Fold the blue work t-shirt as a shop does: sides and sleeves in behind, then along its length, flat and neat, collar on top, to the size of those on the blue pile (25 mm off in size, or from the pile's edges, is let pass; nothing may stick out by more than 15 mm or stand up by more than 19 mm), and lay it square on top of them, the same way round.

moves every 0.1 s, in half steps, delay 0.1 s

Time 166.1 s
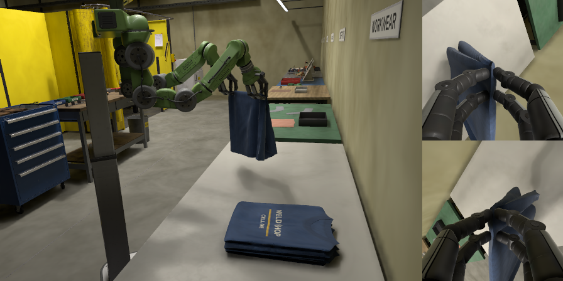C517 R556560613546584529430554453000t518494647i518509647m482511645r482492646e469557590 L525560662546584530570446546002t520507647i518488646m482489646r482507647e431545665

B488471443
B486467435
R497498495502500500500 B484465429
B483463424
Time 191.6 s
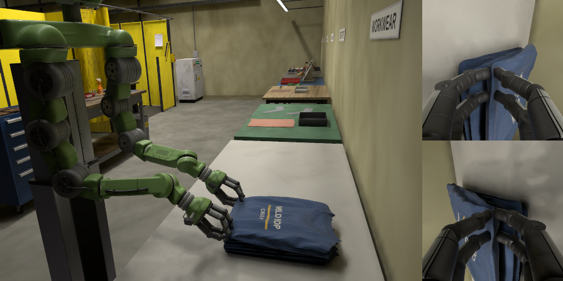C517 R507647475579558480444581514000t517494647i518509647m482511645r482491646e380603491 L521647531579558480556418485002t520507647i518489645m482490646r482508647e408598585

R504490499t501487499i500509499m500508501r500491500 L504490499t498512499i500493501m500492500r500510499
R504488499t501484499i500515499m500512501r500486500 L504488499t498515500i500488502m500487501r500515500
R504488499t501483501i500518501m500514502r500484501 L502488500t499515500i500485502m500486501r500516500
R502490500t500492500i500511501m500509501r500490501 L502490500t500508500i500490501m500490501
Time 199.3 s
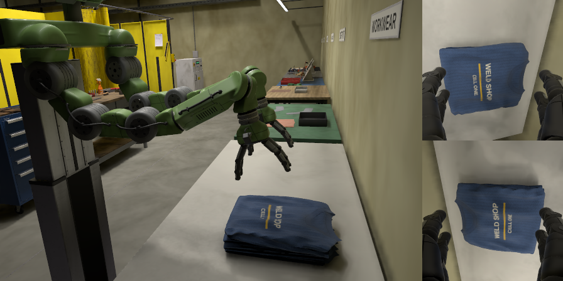C517 R535593468523597493406524525126t519426647i518574647m482574647r482426647e447557482 L550593524523597493594476474126t518574647i518426646m482426646r482574647e466551559

R508492498502500502500 L508492498501500504500
R506494499502500502500 L506494499
R503496497500500502500 L502496500
L500496500502500500500
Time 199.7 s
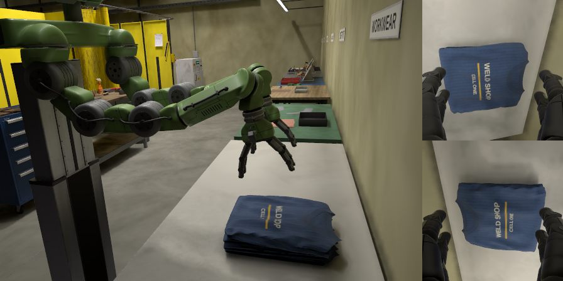C517 R537592468520598495406521527126t519426647i518574647m482574647r482426647e450552481 L553592523520598493594479474126t518574647i518426646m482426646r482574647e470547558

R498498500
L498498500500500500500
hold
R496498501
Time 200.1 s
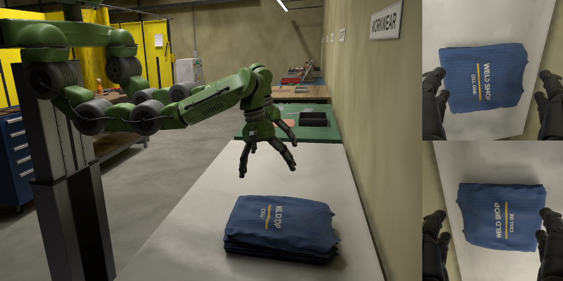C517 R538591467520598494406521526126t519426647i518574647m482574647r482426647e451551481 L553592523520598494594479474126t518574647i518426646m482426646r482574647e470546558

L496498501
hold
hold
R494496499
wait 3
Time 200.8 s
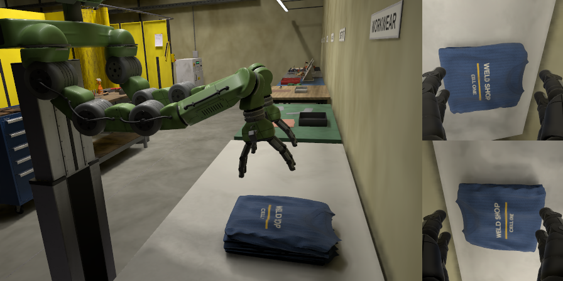C517 R537591467520598494406521526126t519426647i518574647m482574647r482426647e450552481 L553592523520598494594479474126t518574647i518426646m482426646r482574647e470546558

R495500503t500506500i500494500m500494500r500506500 Lt500494500i500506500m500506500r500494500
R493502504t500511500i500488500m500489500r500512500 L494500501t500489500i500512500m500512500r500489500
R490504502t500511499m500489499 L490504502t500489500i500512500m500512500r500488500
R488504503t500509499i500490499m500490499r500510499 L486506503t500491500i500511500m500511500r500489500
R484508503t500506499i500490499m500490499r500510499 L484508503t500493500i500512500m500512500r500489500
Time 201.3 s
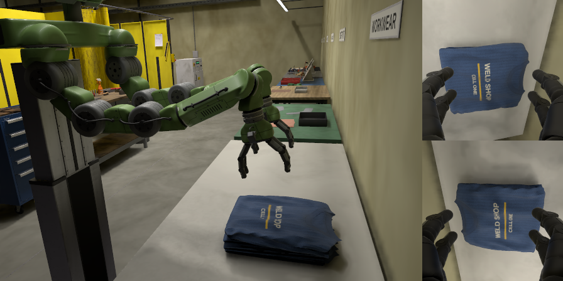C517 R536592468520598494406521526110t519437647i518563647m482563647r482437647e450553482 L552592523520598494594479474109t518563647i518438647m482438647r482562647e470547558

R481512506500500502500t500506500i500489500m500489500r500511500 L480510504500500502500t500494500i500512500m500512500r500489500
R479514507t500506500i500488500m500488500r500512500 L479514505t500495500i500512500m500512500r500489500
R479516507500498502500t500506500i500487500m500488500r500512500 L477516505t500494500i500512500m500512500r500489500
R475520508t500507500i500488500m500488500r500512500 L475520506t500493500i500512500m500512500r500489500
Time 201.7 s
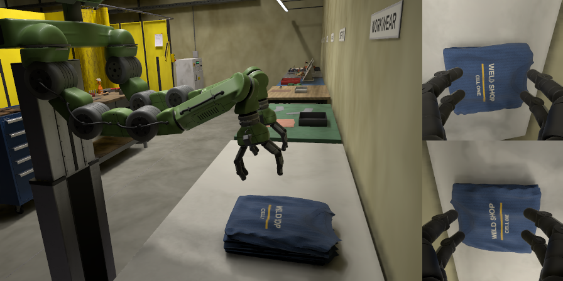C517 R533595469520598495406520526089t519445646i518550647m482550647r482450647e447556482 L549595524519598494595480474088t518555647i518452647m482452647r482550647e468550559

R473522508t500508500i500488500m500488500r500512500 L473520506t500491500i500512500m500512500r500489500
R471526508500500502500t500509500i500488500m500488500r500512500 L471524506500500502500t500491500i500512500m500512500r500488500
R471526508t500509500i500488500m500488500r500512500 L469528507t500491500i500512500m500512500r500488500
R472530510500500502500t500509500i500488500m500488500r500512500 L471530506t500491500i500511500m500511500r500488500
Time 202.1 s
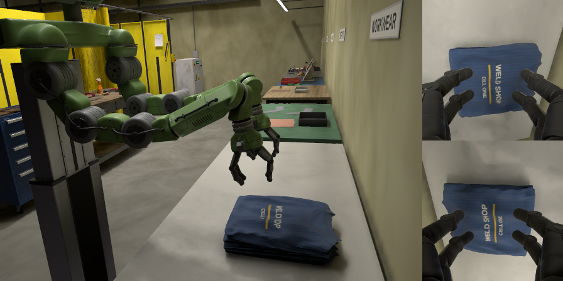C517 R528600470519598495405519526065t519455646i518536647m482536647r482464647e443561483 L543600525519598494595481474063t518545647i518466647m482465647r482536647e463555560

R472532510t500510500i500495500m500495500r500505500 L469532507502498502500t500490500i500505500m500505500r500495500
R470534511500500502500t500512500i500495500m500495500r500505500 L469532507t500488500i500504500m500504500r500494500
R469534509t500512500m500497500 L469536507500500502500t500487500
R471536508500498502500t500502500i500494499m500494499r500506499 L471536506500500502500t500494499i500510498m500510498r500489498
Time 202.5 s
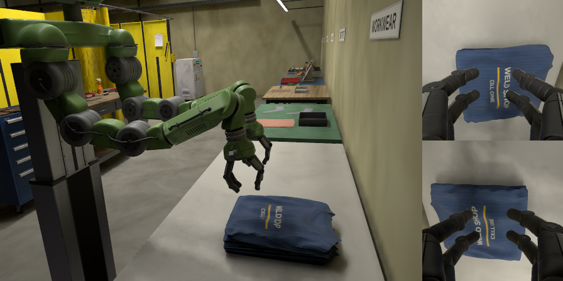C517 R522607472518598495405518526044t519468646i518527647m482528647r482472647e438568484 L537607527518598495595481475043t518532647i518473647m482473647r482528647e458561562

R471538508t500508497i500483495m500483495r500517495 L471538506500500502500t500497500i500501500m500501500r500499500
R473540508500500502500t500503500i500500501m500499500r500501500 L471540506500500502500t500498500
R475540508500500502500t500508498i500493498m500493498r500507498 L473540506500500502500t500498500
R475540508500500502500t500500501i500509502m500509502r500491502 L475540506500500502500r500502500
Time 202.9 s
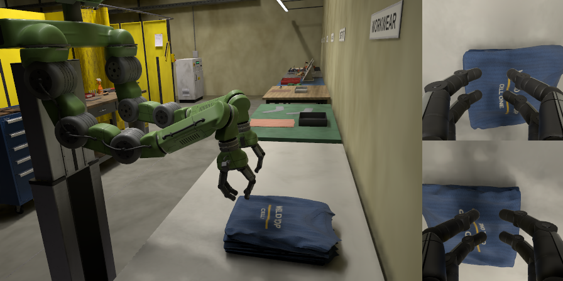C517 R517616474517599496405517525028t519475645i518519645m482518645r482481645e433574485 L531616528517599496595483475034t518526647i518476646m482476646r482524647e453567564

R477540507500500502500t500499501i500506501 L477540505500500502500
R479540507m500507502r500493502 L479540505
R481540506500500502500 L479540505500500502500
R482538504 L480538504
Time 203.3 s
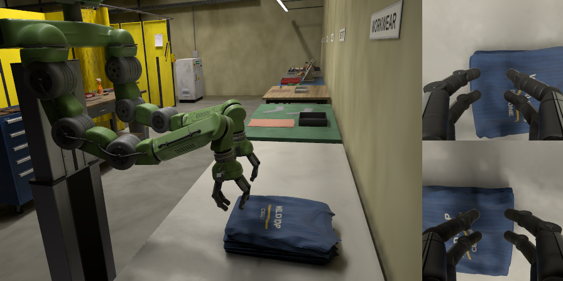C517 R512624476515599496404516525035t519474646i518525646m482525646r482475646e428579486 L527624529515599496595484475034t518526647i518475647m482475647r482525647e449572565

R482540504 L482538504
R484538503 L484538503
R486536503500500502500 L486536503500500502500
R489534505 L488532503
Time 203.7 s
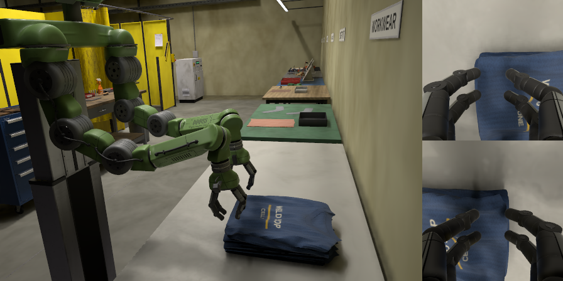C517 R509633476515599496404515525035t519474646i518525647m482526647r482474647e424583487 L524633529515599496595485474034t518526647i518475647m482475647r482526647e446576566

R491532504 L490532502
R490528502 L490530502
R490526502 L490526502
R492522502 L492522502
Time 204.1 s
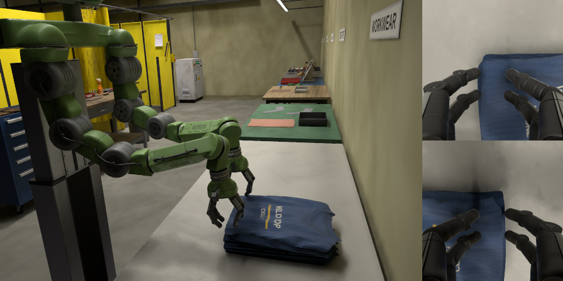C517 R508640477514599496404514525035t519474646i518525647m482526647r482474647e423585487 L522640530514599496596486474034t518526647i518475647m482475647r482526647e444579567

R494518501 L492520502
R496516501 L494514501
R496512501 L496512501
R496508501 L498508500
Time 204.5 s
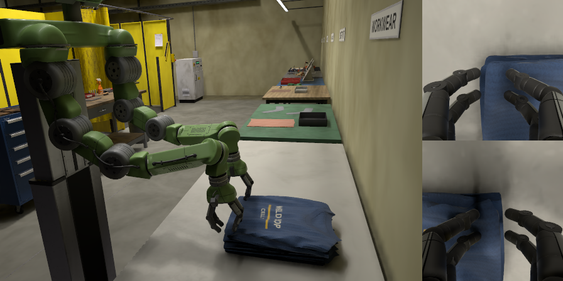C517 R507644477514599496404514525035t519474646i518525647m482526647r482474647e421587487 L521644530514599496596486474034t518526647i518475647m482475647r482526647e443580567

L498504500
R498500500
hold
hold
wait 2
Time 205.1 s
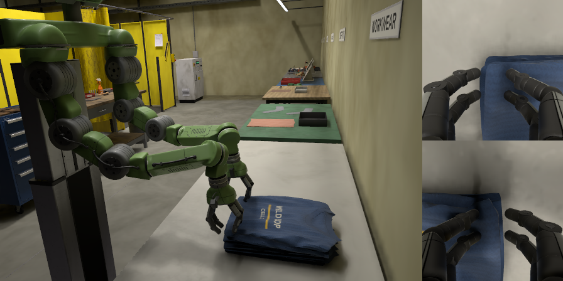C517 R507645477514599496404514525035t519474646i518525647m482526647r482474647e421587487 L521645530514599496596486474034t518526647i518475647m482475647r482526647e443581567

hold
hold
hold
hold
hold
R500500500
hold
R498498500
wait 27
R498500500 L498500500
R498502500 L498502500
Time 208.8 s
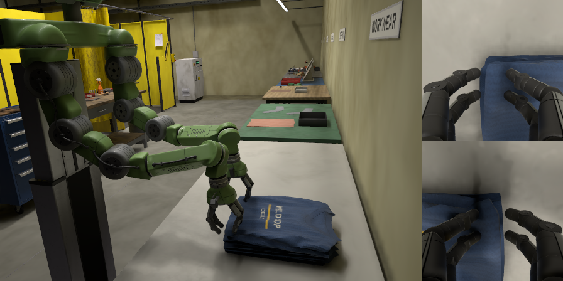C517 R507645477514599496404514525035t519474646i518525647m482526647r482474647e421587487 L521645530514599496596486474034t518526647i518475647m482475647r482526647e443581567

L498502500
R498502500 L498502500
L498502500
R498502500 L498504500
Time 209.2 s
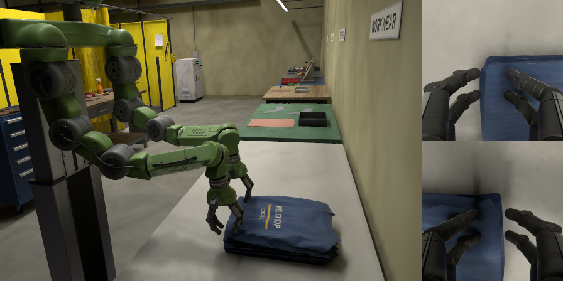C517 R507646477514599496404514525035t519474646i518525647m482526647r482474647e421587487 L521646530514599496596486475034t518526647i518475647m482475647r482525647e443581567

L498504500
R500502500 L498504500
L498506500
R498502500 L498506500
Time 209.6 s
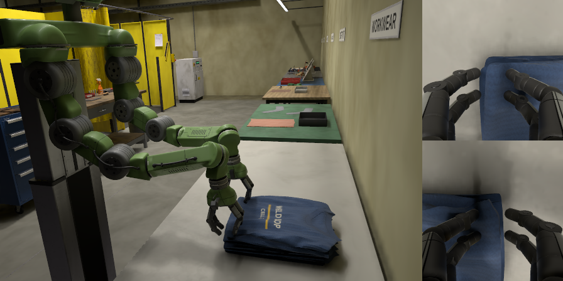C517 R507646477514599496404514525035t519474646i518525647m482526647r482474647e421587487 L521646530514599496596486474034t518525647i518475647m482475647r482525646e443581567

L500506500
R498502500 L500506500500500502500
R500502500
R500502500500500502500
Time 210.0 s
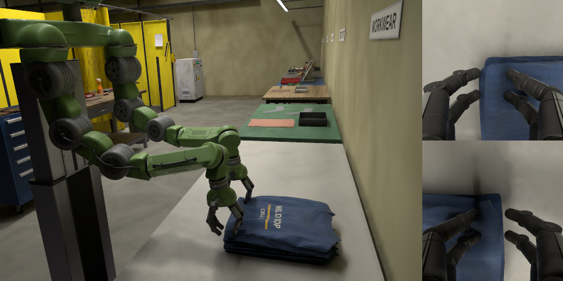C517 R507647477514599496404514525035t519474646i518525647m482526647r482474647e421587487 L521647530514599496596486474034t518525646i518475647m482475647r482525646e444581567

R500502500 L498506500
R498504500 Lr500502501
R498504500
Lt501501500
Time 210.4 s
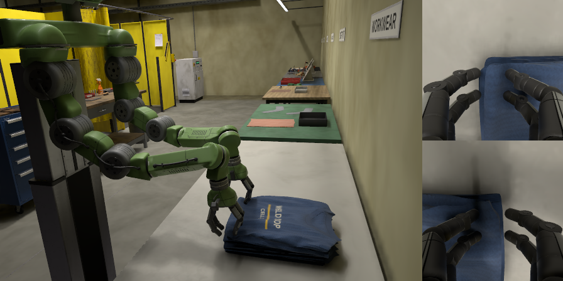C517 R507647477513599496404514525035t519474646i518525647m482526647r482475646e422587487 L521647530514599496596486474033t518525646i518475647m482475647r482524646e444581567

Lt501502500
R500504500500500500500 L498504500
Lr500503502
R498502498 Lt500501501
hold
Lr500503501
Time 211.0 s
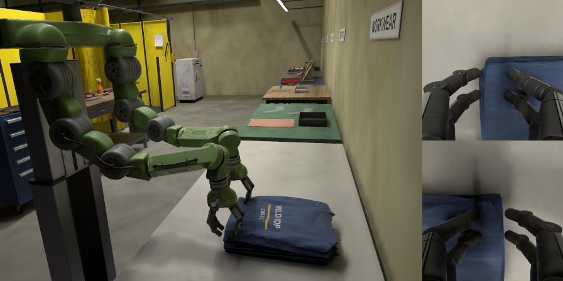C517 R507647477514599497404514525035t519475646i518525647m482526647r482475646e422587487 L521647530514599496596486474035t519526646i518475647m482475647r482525647e444581567

Lt499501501
Rr500498501
hold
Lr500504501
Rt500500501
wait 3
Lt500501500
Rt500500499 Lr500504500
Lt500500499
hold
hold
Lr500503501
R498502500 Lt500500501
hold
R498502500500500500500t500503500i500496500m500496500r500503500 L498504500500500500500t500498501i500504500m500504500r500498501
R500504500499500496500t500504500i500495500m500495500r500505500 L500504500499500496500t500495500i500505500m500505500r500496501
R502504500498500492500t500504500i500495500m500495500 L502506500498500492500i500505500m500505500
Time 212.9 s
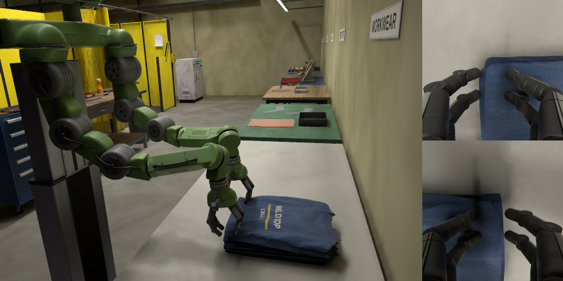C517 R507647477514599497404514525034t519475646i518525647m482525647r482475647e422587487 L521647530514599496596485474034t518525647i518475647m482475647r482526646e444581567

R502504500496500493500t500504500i500495500m500495500r500505500 L502506500498500492500t500495500i500505500m500505500r500495500
R502502500496500493500t500504500i500495500m500495500r500505500 L500506500496500493500t500495500i500505500m500505500r500495500
R502502500498500490500t500504500i500495500m500495500 L502506500496500493500t500495500i500505500m500506500r500495500
R502504500498500490500t500504500i500495500m500495500r500505500 L502506500498500492500t500495500i500505500r500495500
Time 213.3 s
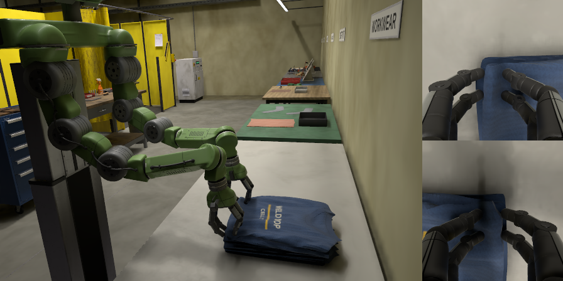C517 R508647477519598495405520525023t519480646i518519647m482519647r482480646e419589487 L522647529520598494594479475023t518520647i518481647m482479647r482521647e441583568

R504502499496500491500t500504500i500495500m500494500r500505500 L502506500498500492500t500494500i500505500m500507499r500495500
R504502499496500493500t500505500i500495500m500494500r500505500 L503504497498500490500t500494500i500506500m500507499r500494500
R502502500498500492500t500505500i500494500m500494500r500506500 L503504497498498490500t500493499i500506499m500507499r500494499
R502502500498500490500t500505500i500494499m500493499r500506499 L502504500498500490500t500493499i500506499m500506499r500494499
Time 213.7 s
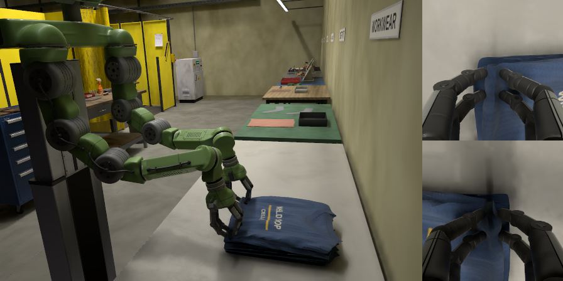C517 R509647476526596493407527524014t519484647i518514647m482515647r482483647e416591488 L524647529526596493593473475014t518516647i518486647m482484647r482517647e439585569

R504502499498500490500t500505500i500493499m500493499r500507499 L502504500498500490500t500493499i500507499r500494499
R504502499496500491500t500506500i500493499m500493499r500507499 L502504500496500493500m500506500r500495500
R504502499496500491500t500506500m500493499r500507499 L502504500496500493500t500499499i500507499r500495500
R504502499498500492500t500506499i500494500m500498499r500507499 L502504500498500492500i500502499m500506500r500494500
